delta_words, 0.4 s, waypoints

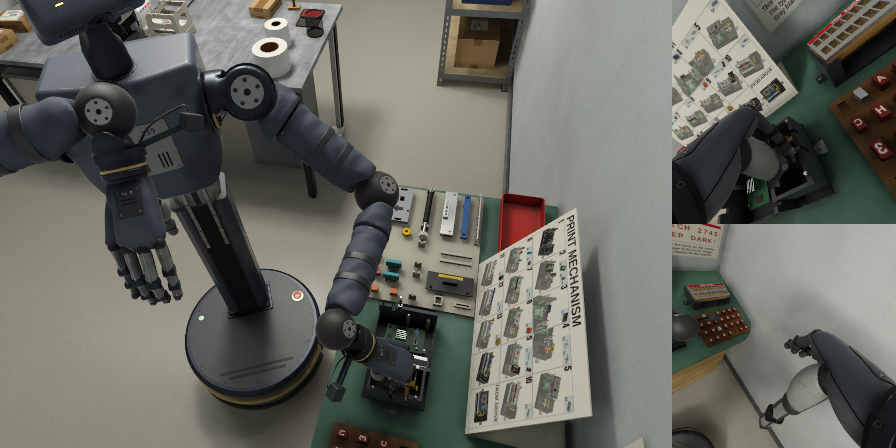R -284 544 373, 0 100 0, 22 0 -98, 96, tips 15 -12 123, 21 106 124, 4 106 125, -13 107 122, -28 104 102. L 45 947 321, 2 100 3, -98 2 22, 0, tips 15 -35 124, 16 -54 126, 7 -45 63, -10 -43 56, -22 -42 51. Base. Camera 1020, -6 79 62, 100 8 0

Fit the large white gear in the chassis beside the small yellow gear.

R right 0t500500500 L right 1 down 10 tipaway 0t502484494i503517493m500500500r500500500l501501501 B500500500
